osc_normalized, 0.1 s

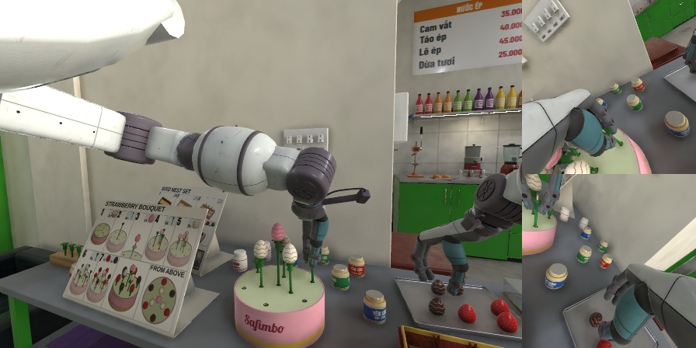R 742 -471 93, 2 0 -100, 79 62 1, 44, tips 21 25 153, 33 90 154, 9 90 155. L 638 -183 151, 3 5 -100, -96 -26 -4, 0, tips 21 -49 153, 34 -69 155, 8 -68 154. Base. Camera 34 -296 417, 92 37 -9, 37 -93 -2

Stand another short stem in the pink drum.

[0.000, 0.000, 0.000, 0.000, 0.000, 0.000, 0.26, 0.000, 0.000, 0.000, 0.000, 0.000, 0.000, 0.000, 0.000, 0.000, 0.001, 0.000, -0.015, 0.000, 0.000, 0.000, 0.99, 0.000, 0.000, 0.000, 0.000, 0.000, 0.000, 0.000, 0.000, 0.000, 0.000, 0.000, 0.000]
